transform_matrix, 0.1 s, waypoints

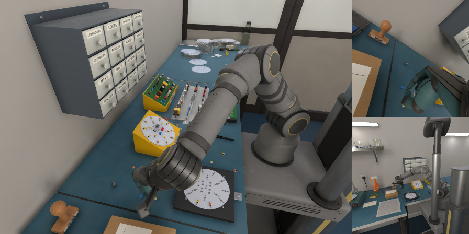R 439 314 34, 1 1 -100, 83 -56 0, 0, tips 15 28 91, 16 44 92, 6 36 59. Base. Camera 300 583 488, 18 -80 -58, -97 -22 1
matrix: 0.560 0.828 0.008 0.439 0.828 -0.560 0.006 0.314 0.009 0.004 -1.000 0.034; gripper: 0.000; thumb: 0.015 0.028 0.091; index: 0.016 0.044 0.092; middle: 0.006 0.036 0.059
base: 0.000 0.000 0.000

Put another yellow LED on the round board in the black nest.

matrix: 0.726 0.687 -0.001 0.390 0.687 -0.726 0.003 0.297 0.001 -0.003 -1.000 0.036; thumb: 0.015 0.031 0.089; index: 0.016 0.042 0.091; middle: 0.005 0.036 0.060
base: 0.000 0.000 -0.001
